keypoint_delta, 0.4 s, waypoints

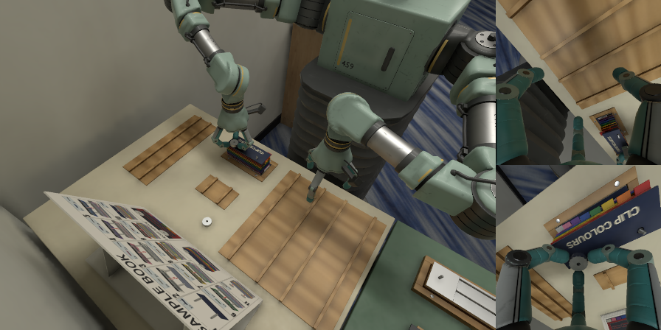R -37 645 617, 0 100 0, -14 0 -99, 31, tips 0 -23 133, 20 12 132, -20 12 133. L 206 606 442, 0 100 0, -62 0 -79, 110, tips 0 63 147, 55 -31 147, -55 -32 147. Base. Camera 708, 1 77 64, 100 -1 0

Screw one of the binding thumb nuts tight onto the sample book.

R500501500500500491502499507t500505500i496498500m504497500 L500500500497500496502500504t500500500i500500500m500500500 B500500500
